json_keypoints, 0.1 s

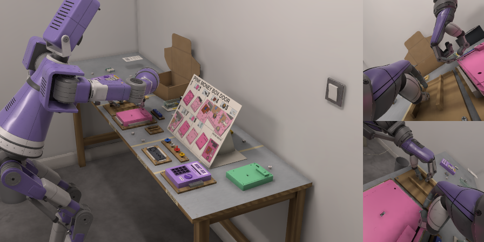R 517 162 43, 2 -7 -100, -20 98 -7, 1, tips 17 35 106, 18 60 108, 6 43 74, -10 41 66. L 452 277 35, 55 15 -82, -79 -21 -58, 11, tips 15 -34 125, 21 -60 125, 1 -61 127, -13 -60 122. Base. Camera -345 -2072 1122, 40 81 -44, 90 -45 0
{"right": {"points": [515.2, 170.9, 162.9, 519.2, 152.0, 44.0, 514.9, 172.7, 42.4], "thumb": [17.3, 35.3, 106.2], "index": [18.1, 59.6, 107.8], "middle": [6.4, 43.4, 74.1], "ring": [-9.8, 40.6, 65.7]}, "left": {"points": [385.1, 258.8, 133.6, 439.1, 274.0, 26.4, 464.0, 280.7, 44.5], "thumb": [14.9, -34.2, 124.6], "index": [20.8, -59.9, 125.0], "middle": [1.1, -61.4, 126.6], "ring": [-12.5, -60.1, 121.7]}, "base": [0.0, 0.0, 0.000]}

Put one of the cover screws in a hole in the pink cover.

{"right": {"points": [515.4, 164.4, 160.4, 518.1, 152.0, 40.6, 513.6, 172.7, 40.2], "thumb": [17.3, 34.8, 106.3], "index": [18.1, 58.7, 107.7], "middle": [6.3, 43.5, 73.7], "ring": [-9.8, 40.6, 65.6]}, "left": {"points": [385.1, 258.6, 133.6, 439.0, 273.8, 26.3, 464.2, 280.6, 44.7], "thumb": [15.0, -34.2, 124.7], "middle": [0.9, -61.2, 126.6], "ring": [-12.4, -60.0, 121.7]}, "base": [0.0, -0.1, 0.000]}
